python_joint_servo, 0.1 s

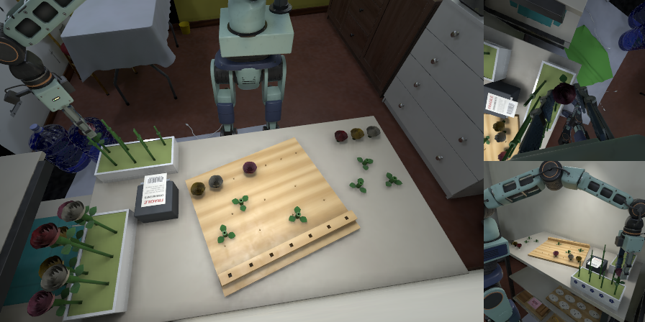R joints 43 62 -27 54 26 68 -20, 411 -543 985, 0 -1 -100, -73 -68 0, 47. Torso joints 451. Base. Camera 904 -18 1524, -53 -3 -85, 2 100 -5
arm.servo_j([0.749, 1.089, -0.477, 0.949, 0.452, 1.186, -0.343])
arm.gripper.move(0.047)
torso.move(0.451)
base.move(0.000, 0.000, 0.000)

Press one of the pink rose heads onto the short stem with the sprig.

arm.servo_j([0.751, 1.096, -0.475, 0.949, 0.452, 1.182, -0.344])
arm.gripper.move(0.042)
